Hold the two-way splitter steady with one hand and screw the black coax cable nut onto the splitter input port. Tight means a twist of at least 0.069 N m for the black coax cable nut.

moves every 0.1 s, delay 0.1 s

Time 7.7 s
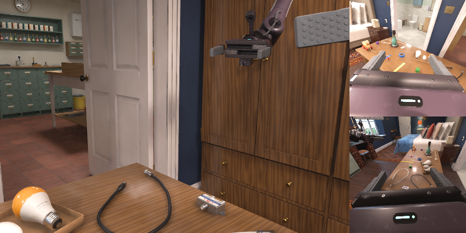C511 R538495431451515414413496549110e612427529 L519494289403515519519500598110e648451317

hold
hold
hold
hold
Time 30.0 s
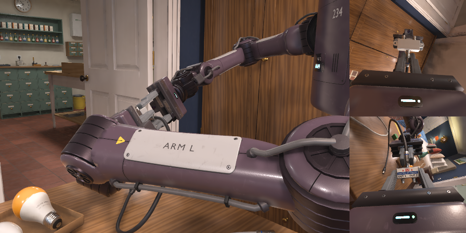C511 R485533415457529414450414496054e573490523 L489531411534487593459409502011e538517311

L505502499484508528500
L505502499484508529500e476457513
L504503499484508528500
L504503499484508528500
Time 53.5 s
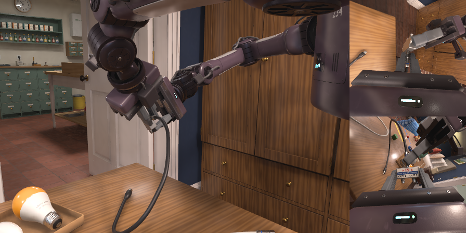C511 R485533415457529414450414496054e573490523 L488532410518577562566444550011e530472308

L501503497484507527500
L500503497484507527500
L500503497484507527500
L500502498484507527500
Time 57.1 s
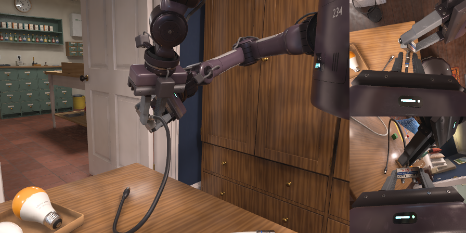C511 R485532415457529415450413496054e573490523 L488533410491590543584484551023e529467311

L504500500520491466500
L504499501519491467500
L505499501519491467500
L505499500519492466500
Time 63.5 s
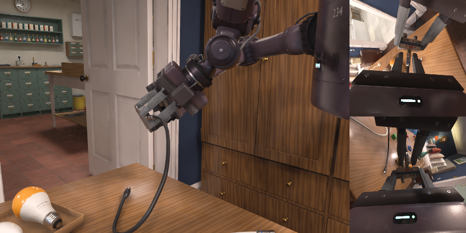C511 R485532415457529415450413496054e573490523 L486532408427567515569570519023e527450333

L504502501502499495500
L504504500505497489500
L504504500510495483500
L503502500513494477500
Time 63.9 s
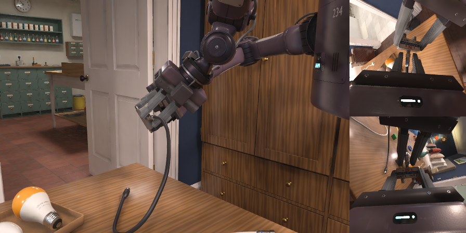C511 R485532415457529415450413496054e573490523 L487533409438576517578557527023e527453327

L503501500516493472500
L504501500518492469500
L505501500519491467500
L504501501519491466500
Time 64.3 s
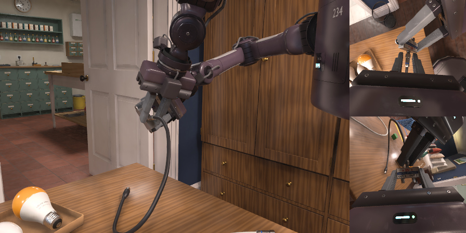C511 R485532415457529415450413496054e573490523 L488533409474591534588508546023e529461314

L504500500519491467500
L504500500519491467500
L505500500519491466500
L505500501519491466500
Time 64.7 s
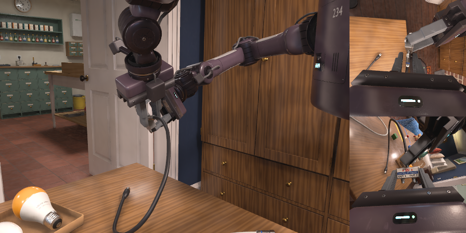C511 R485532415457529415450413496054e573490523 L488533410513581558570452552023e530472309

L504499500519491467500
L504499500519492467500
L504499501519492467500
L505499501519491466500
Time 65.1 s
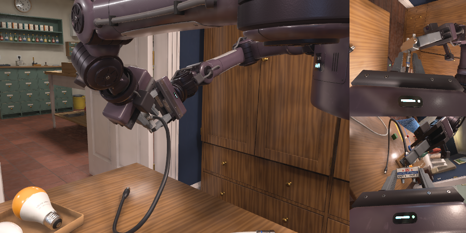C511 R485532415457529415450413496054e573490523 L489532410538547580528412539023e530487308

L505498501519491466500
L504498501519491467500
L504498501519491467500
L504498502519491466500
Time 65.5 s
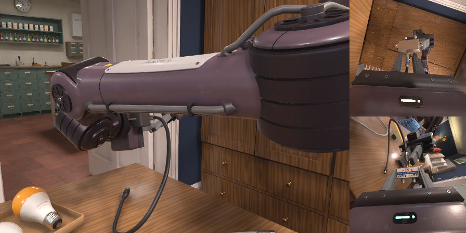C511 R485532415457529415450413496054e573490523 L489531410538503592476404513023e536507307

L504499501519492468500
L503499501517493471500
L502498501514494476500
L502498500511495482484
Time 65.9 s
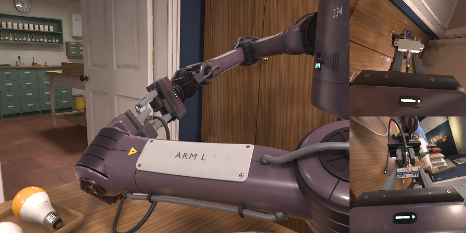C511 R485532415457529415450413496054e573490523 L489530410523470593440421489023e545525310

L502499500507497489500
hold
hold
L503500499
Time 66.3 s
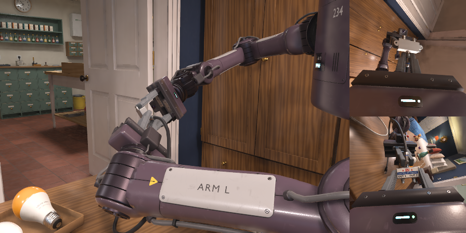C511 R485532415457529415450413496054e573490523 L488530411515460590430431481011e552534313

L504500499498500503500
L504500499496502507500
L504501500493504512500
L504501500490505518500
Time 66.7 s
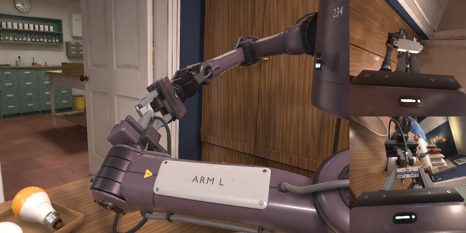C511 R485533415457529414450413496054e573490523 L489530411521467592438423487011e548529311

L504501500488506522500
L505501500486507525500
L505502499485507526500
L505502499485507526500
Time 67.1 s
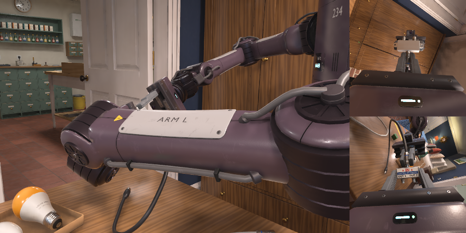C511 R485533415457528414450414496054e573490523 L489531411537497593470405508011e537510308

L504502499485508526500
L504503499484508526500
L503503499484507526500
L503503499485507526500
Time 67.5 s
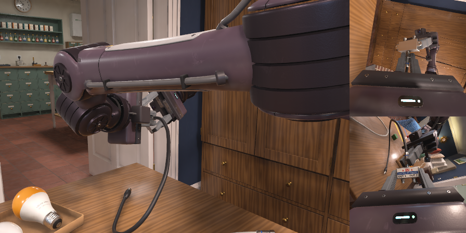C511 R485533415457528414450414497054e573490523 L489532411540534585512406532011e531492307

L503503498485507526500
L503503498485507525500
L502503498485507525500
L502503498485507525500
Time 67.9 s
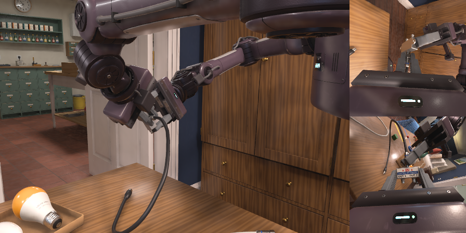C511 R485533415457529414450414496054e573490523 L489532410528565570551428547011e530478307

L502503498484507525500
L501503498484507526500
L501503498485507524500
L501503497487506522500
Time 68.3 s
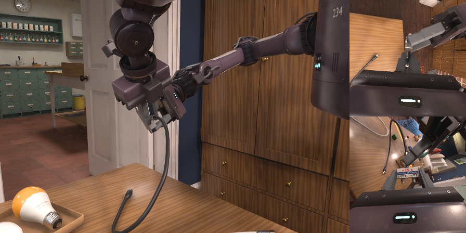C511 R485533415457529414450414496054e573490523 L488532410504586552578465552011e530468309

L501503498489505518500
L502503498492503513500
L502503498495502507500
hold
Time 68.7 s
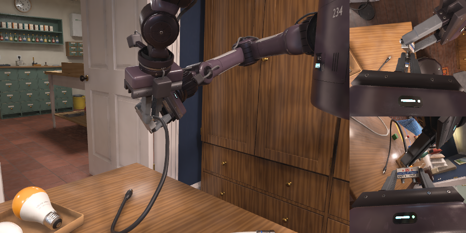C511 R485533414457529414450413496054e572490523 L488533410488590542586489550011e530464311

hold
hold
hold
L503502499498500502500
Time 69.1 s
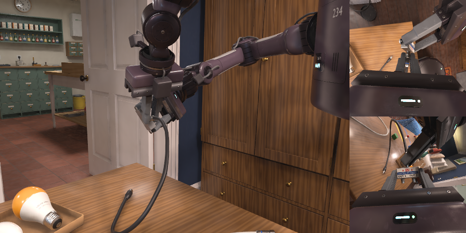C511 R485533414457529415450413496054e572490523 L488533409487590541587490549011e530463311

L502502499497500504500
L502503499495501507500
L502503499494502509500
L502502499493502510500
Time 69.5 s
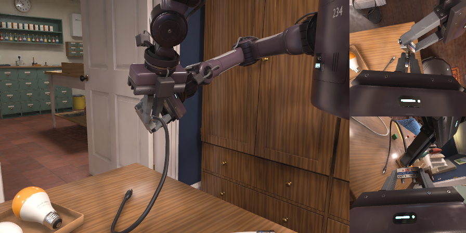C511 R485533414457529414450413496054e572490523 L487533409477590536588503547011e530461313

L502502499493503512500
L501503499492503513500
L501503498492503512500
L502502498492503512500
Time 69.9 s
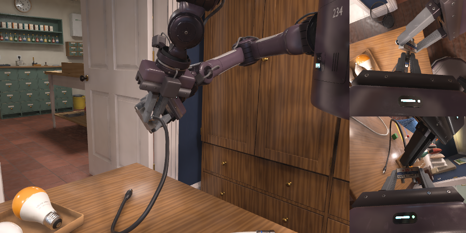C511 R485533414457529415450413496054e572490523 L487533409462588528588525541011e529457317

L501502498492503512500
L502503499493503511500
L502502499494502510500
L502502499495502508500
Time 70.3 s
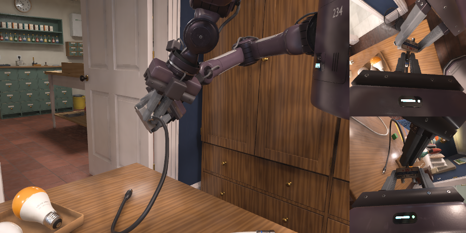C511 R485532414457529414451413496054e572490523 L487532409447582522583545533011e528454322

L502502499496501506500
hold
hold
hold
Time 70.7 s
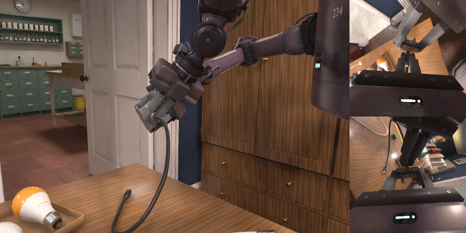C511 R485532414457529415451413496054e572490523 L487532409443580520581551530011e528453324

hold
hold
hold
hold
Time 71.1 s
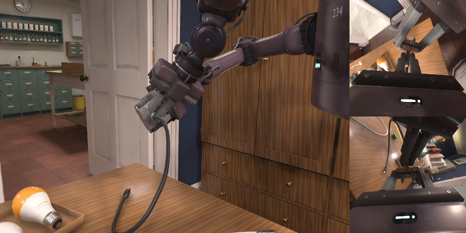C511 R485532414457529415451413496054e572490523 L487532409443580520581550530011e528453324

L501500498500500500500
hold
L502501499
hold
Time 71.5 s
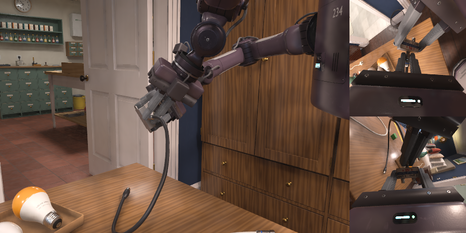C511 R484532414456528415451413496054e572490523 L487532409443579520581551530011e528453324

L502502499500499500519
hold
hold
L502501499
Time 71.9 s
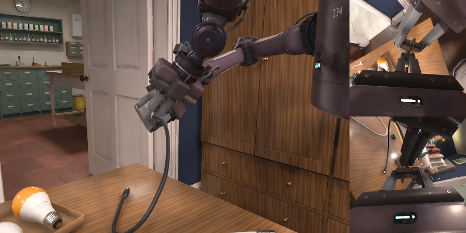C511 R485532414457528415450413496054e572490523 L486532408442579519581551530024e528453324

hold
hold
hold
L505498499
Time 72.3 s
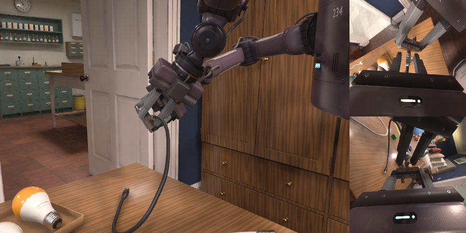C511 R485532415457529415450413496054e573490523 L487532409442579519581551530030e528453324

L509494498
L514486496501500499500
L518478492502499497500
R501504499502500497500 L517477485505498491500
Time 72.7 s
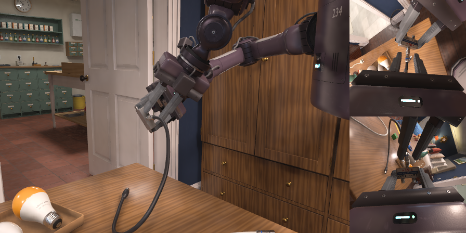C511 R485532415457529414450413496054e573490523 L491526407444580520581549532030e530450321

R499509500505499493500 L513479479508496485500
R497516500510498488500 L507484475510495481500
R497522501514498483500 L504487475511495480500
R497524503516498481500 L503489475512494479500
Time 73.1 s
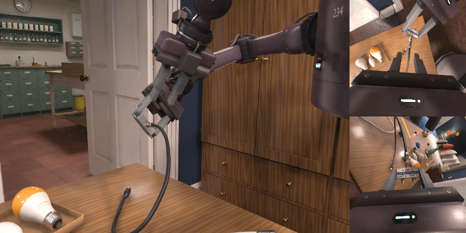C511 R483539415466547419436425484054e567487520 L495518397464589529588522542030e538454304

R497524504516498481500 L503488475512494479500
R498523504516498480500 L504488476511495479500
R499523504516498480500 L504487477511495481500
R498523504517498480500 L503490482509496485500
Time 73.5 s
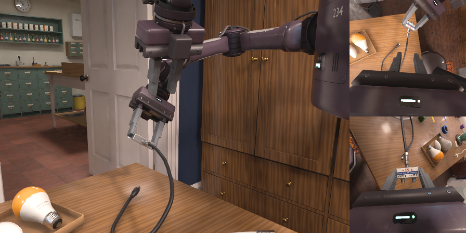C511 R482550417487572432418454467054e553480509 L495513387489590542585486550030e545460293

R499523504517497480500 L503494488506497490500
R500522505516497481500 L502497494503499495500
R501522505516498481500 L502499498501500498500
R502523503512499485500
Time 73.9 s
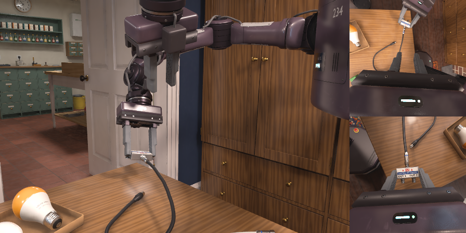C511 R481559420511586449411486457054e542476495 L495511384497588547582475551030e546461291

R503524501507499491500
R504522501504499496500
R505516500
R505511500
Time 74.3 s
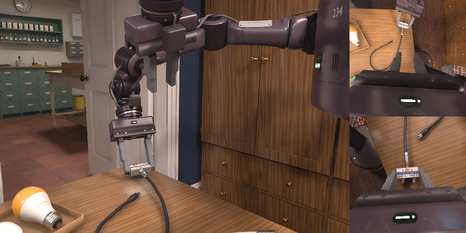C511 R480568420522588458411501455054e535478478 L495511384497588547582475551030e546461291

R505510501
hold
hold
hold
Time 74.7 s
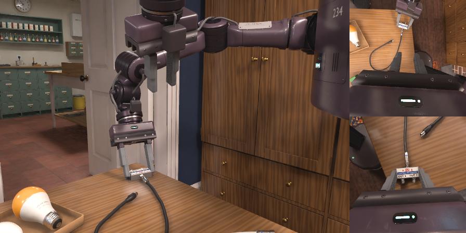C511 R480570421522588458411501455054e535479478 L495511384497588547582475551030e546461291

hold
R505502499500501500522
hold
hold
hold
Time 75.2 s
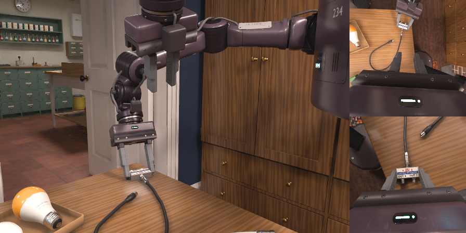C511 R480570420521588458411500455054e535479478 L495511384497588547582475551030e546461291

hold
hold
R504499501
R503496503
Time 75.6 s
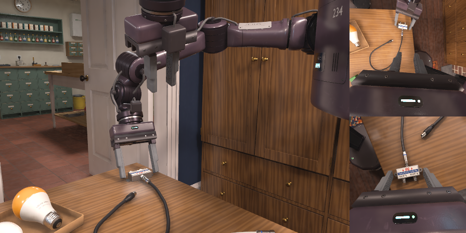C511 R480570420521588458411500455076e535479478 L495511384497588547582475551030e546461291

R502489506
R500481509
R498474512
R497470515
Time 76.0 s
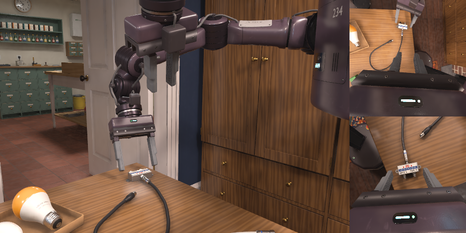C511 R478563424521588458411500455076e536473480 L495511384497588547582475551030e546461291

R497469515
R498471514e497485478
R500477511e497487477
R501486507e496494477
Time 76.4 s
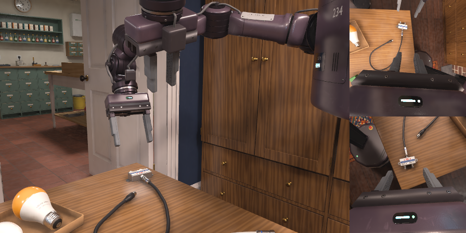C511 R475551430521588458411500455076e537466480 L495511384497588547582475551030e546461291

R503494504
R504498501500500499500
hold
hold
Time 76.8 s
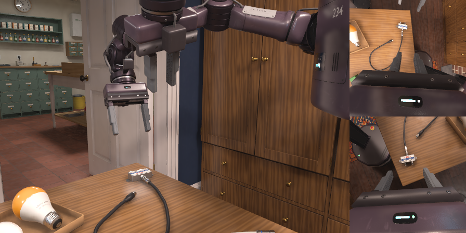C511 R474546432522588458411501455076e538462479 L495511384497588547582475551030e546461291

R506503499
hold
hold
hold
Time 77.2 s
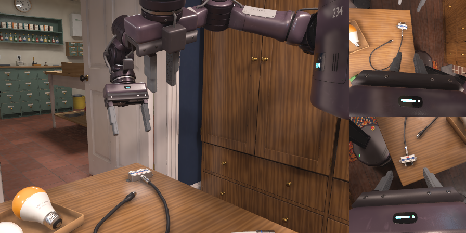C511 R474546432522588458411501455076e538462479 L495511384497588547582475551030e546461291

hold
hold
hold
hold
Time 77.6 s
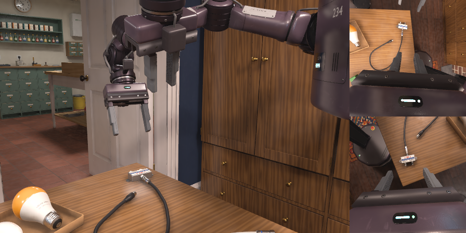C511 R474546432522588458411501455076e538462479 L495511384497588547582475551030e546461291

done
